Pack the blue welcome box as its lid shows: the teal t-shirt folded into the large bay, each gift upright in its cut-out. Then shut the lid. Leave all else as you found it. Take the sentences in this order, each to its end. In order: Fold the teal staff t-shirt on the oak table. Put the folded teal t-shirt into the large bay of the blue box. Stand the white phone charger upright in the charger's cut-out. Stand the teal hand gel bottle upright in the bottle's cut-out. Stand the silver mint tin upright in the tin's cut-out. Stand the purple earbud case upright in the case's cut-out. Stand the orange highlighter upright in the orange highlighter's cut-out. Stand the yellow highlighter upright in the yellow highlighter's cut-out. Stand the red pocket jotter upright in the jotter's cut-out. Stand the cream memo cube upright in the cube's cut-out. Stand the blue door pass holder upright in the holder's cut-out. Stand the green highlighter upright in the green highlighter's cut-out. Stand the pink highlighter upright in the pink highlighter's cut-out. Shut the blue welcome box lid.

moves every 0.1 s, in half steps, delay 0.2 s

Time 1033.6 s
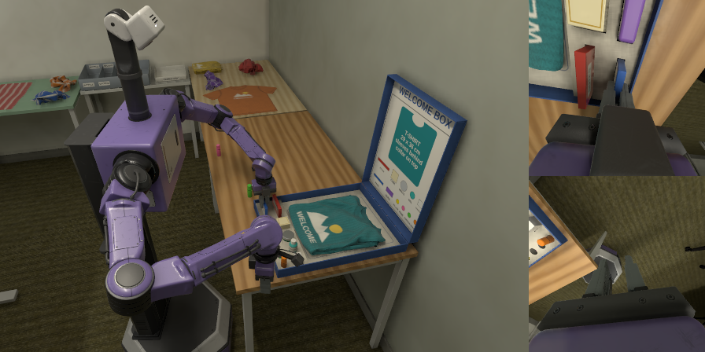C536 R504715410500600500488500401030e434651364 L504749536500600500403500477011e457677604

L500512500
L500506500
hold
hold
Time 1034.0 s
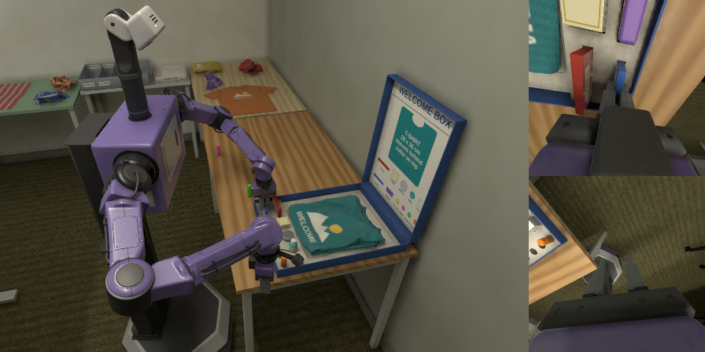C536 R504715410500600500488500401030e434651364 L504752536500600499403500477011e457677603

hold
L500500500502500500508
hold
hold
hold
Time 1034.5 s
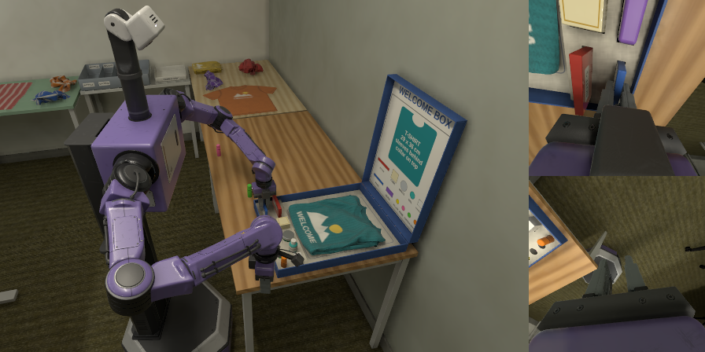C536 R504715410500600500488500401030e434651364 L504752536500600500403500477019e457678603

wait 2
L500488500
L500476500
L500460500
L498454502
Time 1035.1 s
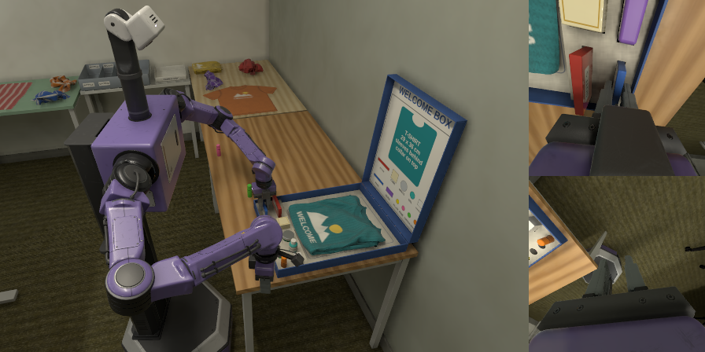C536 R504715410500600500488500401030e434651364 L504751536500600500403500477019e457677603

L496448504
L494448512498500500504
L486458528
L477472546500500500508
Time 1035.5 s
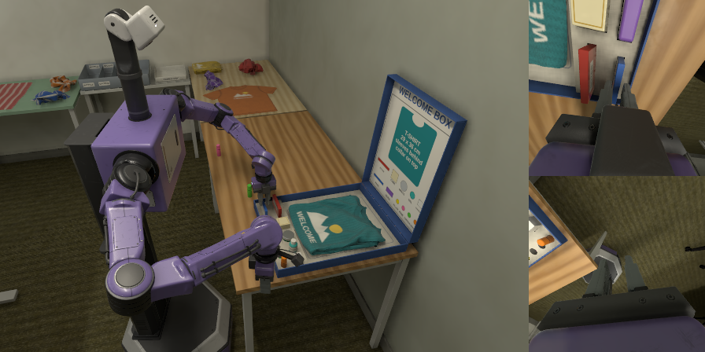C536 R504715410500600500488500401030e434651364 L504743537500600500403500477019e457673606

L467486565
L463492573500500502503
L463494577
L463494577500500500504
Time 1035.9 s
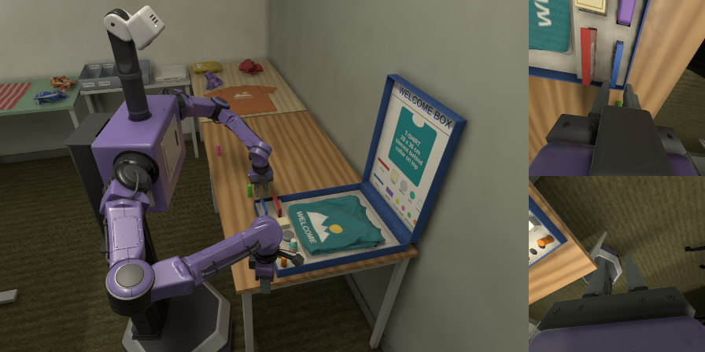C536 R504715410500600500488500401030e434651364 L500738545500600500403500477030e450668614

L463494577
L463496577500500500503
L465502569
L471512558
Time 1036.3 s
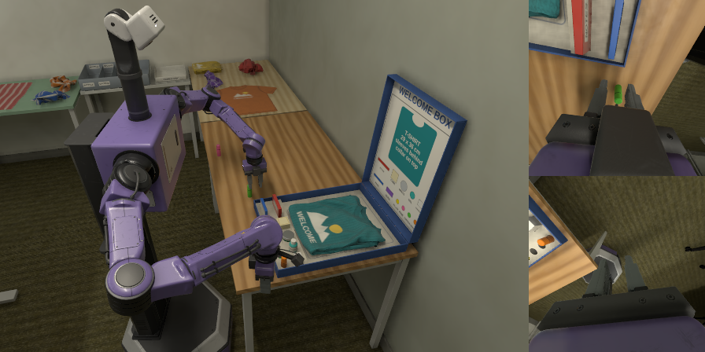C536 R504715410500600500488500401030e434651364 L493737559501600500403501477037e439659622

L481530538
L490546520
L496556508e498526494
L498554502e504530490
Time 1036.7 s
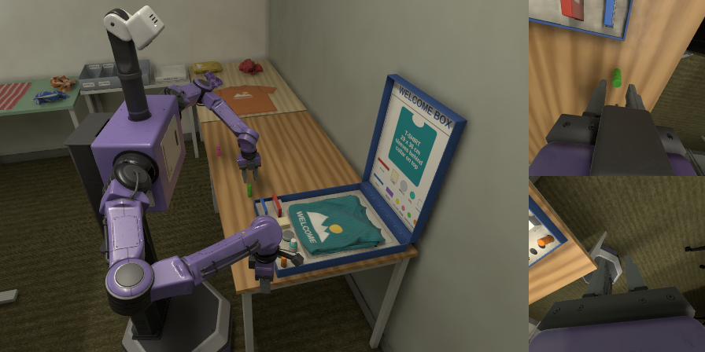C536 R504714410500600500488500401030e434651364 L488740568500600499403500477037e434655625

L498548500
L500538500
L500524500
hold
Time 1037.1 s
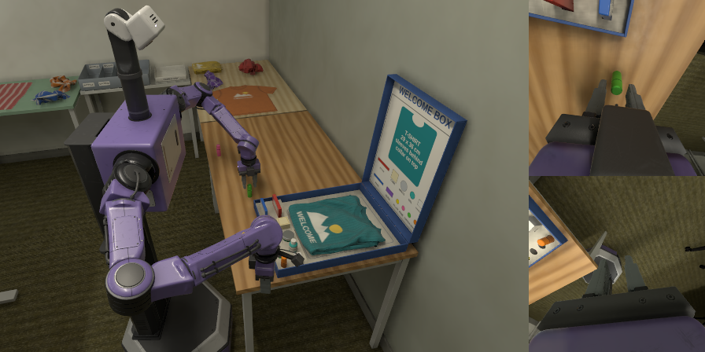C536 R504714410500600500488500401030e434651364 L488749569500600500403500477037e434660624

hold
hold
L500498500500500500497
hold
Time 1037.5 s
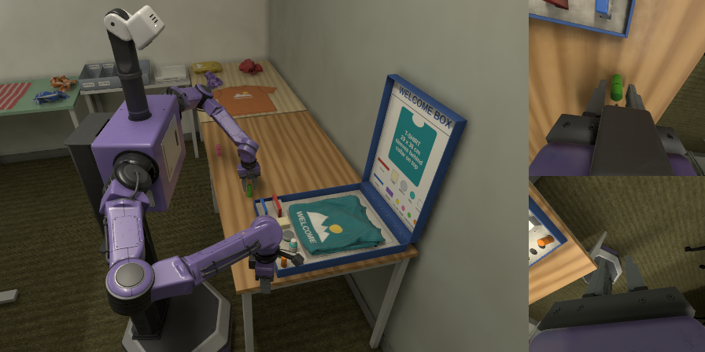C536 R504715410500600500488500401030e434651364 L488751569500600500403500477037e435661623

L500500500500500500497
hold
L500500500500500500497
hold
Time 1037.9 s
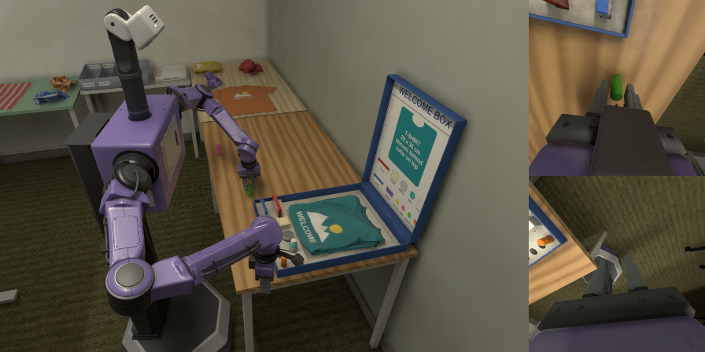C536 R504715410500600500488500401030e434651364 L488751569500600500403500477031e435661623

L500500500500500500497
hold
L500500500500500500497
hold
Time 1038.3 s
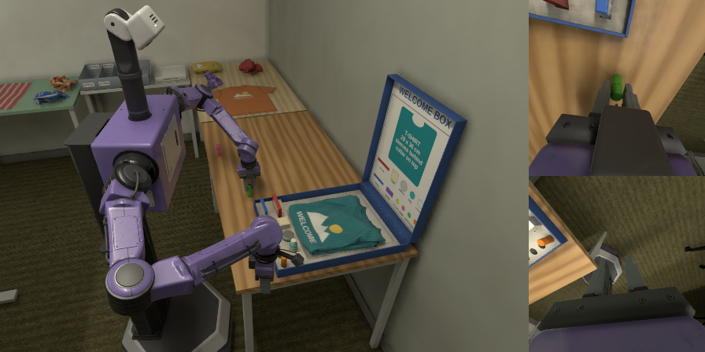C536 R504715410500600500488500401030e434651364 L488751569500600500403500477025e435661623

L500500500500500500497
hold
L500500500500500500497
hold
L500500500500500500497
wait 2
L500488500
L500474500
L500458500
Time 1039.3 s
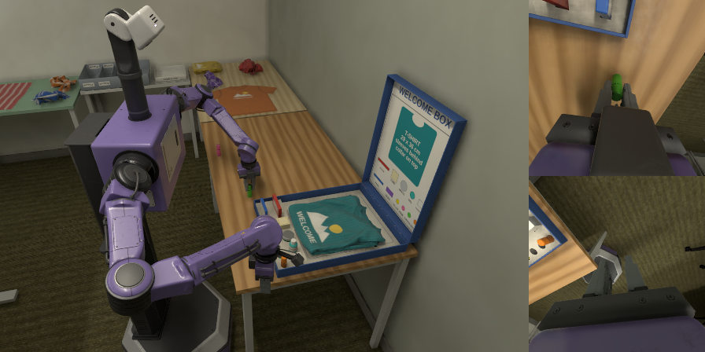C536 R504715410500600500488500401030e434651364 L488751569500600500403500477021e435661623

L500450500
L500444500
L500440500
L502438496
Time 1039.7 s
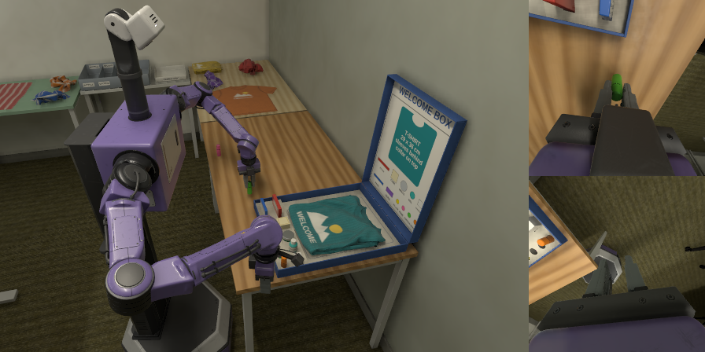C536 R504715410500600500488500401030e434651364 L488744569500600500403500477021e433656625

L502438490
L508444478
L511454462
L519472444
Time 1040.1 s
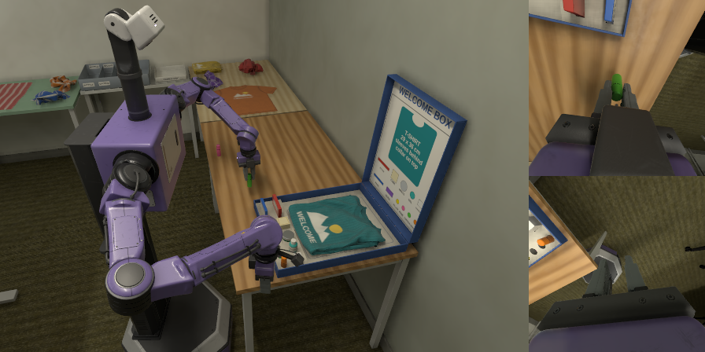C536 R504715410500600500488500401030e434651364 L488733568500600500403500477021e433653626

L523486428
L529496414e567558459
L531498406e573560449
L531500404
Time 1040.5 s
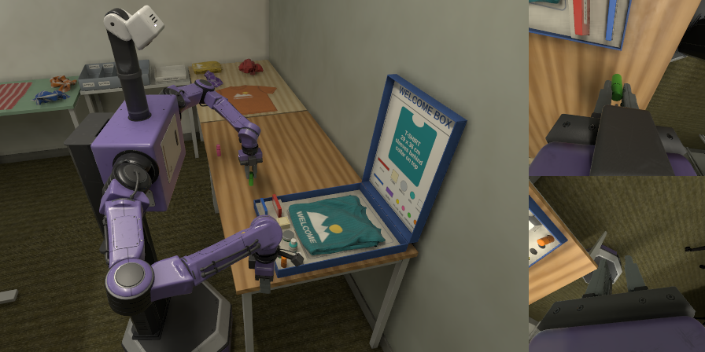C536 R504714410500600500488500401030e434651364 L492728558500600500403500478021e442659621

L531500402
L532500400
L532500398
L532498398
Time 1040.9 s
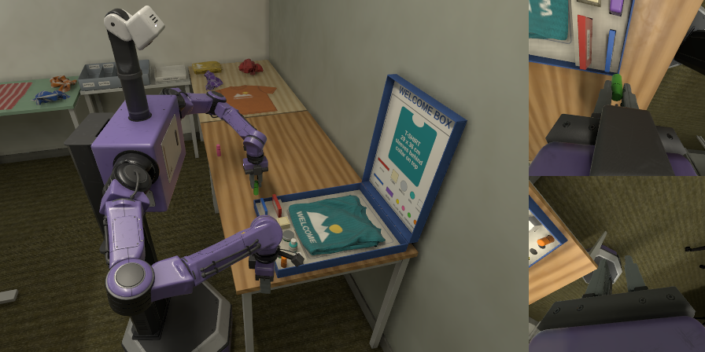C536 R504714410500600500488500401030e434651364 L497728543500600500403500477021e452666614

L532498398
L532500398
L532500398
L530500400
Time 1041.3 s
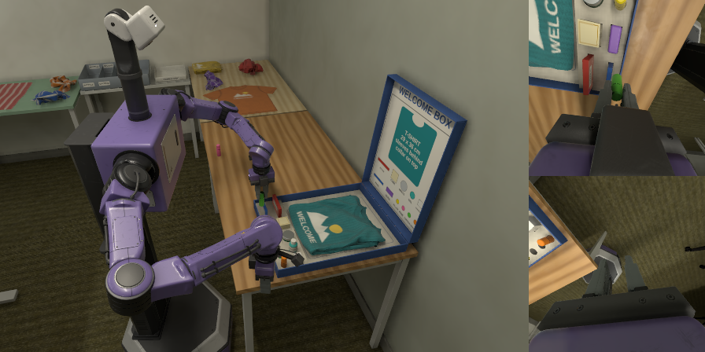C536 R504715410500600499488500401030e434651364 L503728522500600500403500477021e468672595

L530498400e541512405
L531498402
L531500404
L531500408
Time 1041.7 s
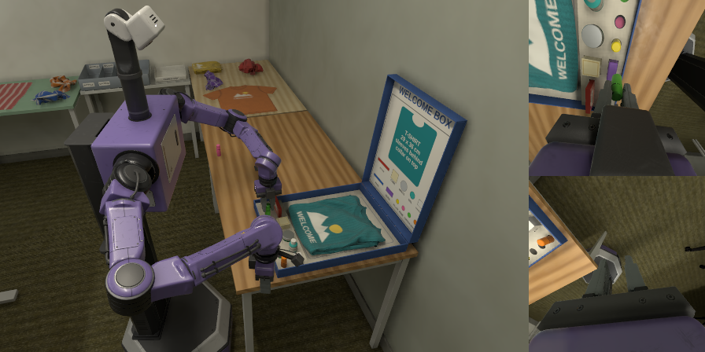C536 R504715410500600499488500401030e434651364 L509728504500600500403500477021e476674578

L531500410
L527500416
L525504422
L523512434
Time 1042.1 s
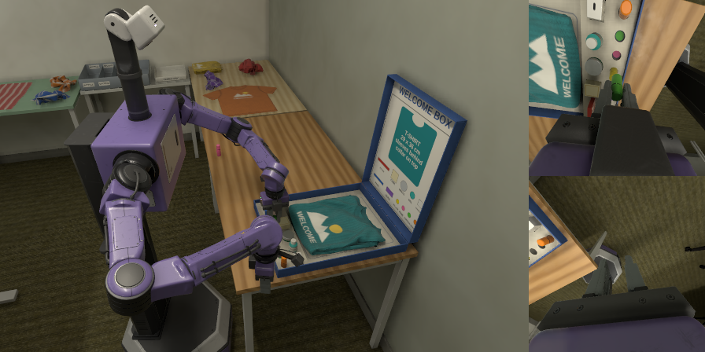C536 R504715410500600499488500401030e434651364 L514728487500600500403500477021e480673562

L519522446
L513532462
L508542476
L504548490
